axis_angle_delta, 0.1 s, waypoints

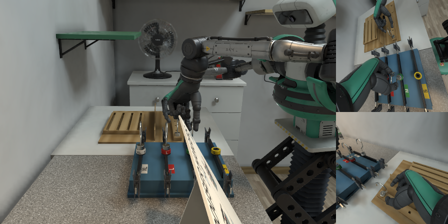R 479 -81 76, -13 56 -82, 97 22 0, 20, tips 15 22 124, 15 71 126, 7 43 74, -10 40 66, -22 39 59. L 451 190 148, -14 32 -94, -39 85 35, 10, tips 15 -29 125, 15 -64 126, 6 -43 74, -10 -40 66, -21 -39 60. Base. Camera 553 926 421, -4 -95 -30, -100 4 2

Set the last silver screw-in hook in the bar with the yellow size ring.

right position: 0.1 0.0 0.0; gripper: 2.0; thumb: 0.0 0.0 0.0; index: 0.1 -0.1 0.0; middle: 0.0 0.0 0.0; ring: 0.0 0.0 -0.1; little: 0.0 0.0 -0.1
left position: -0.2 0.0 0.0; rotation: 0.00 0.01 -1.00 44.3; gripper: 1.0; thumb: -0.1 -0.1 0.0; index: 0.0 0.1 0.0; middle: 0.0 0.0 0.1; ring: -0.1 0.0 0.0; little: 0.0 0.0 0.1
base: 0.0 0.0 0.0
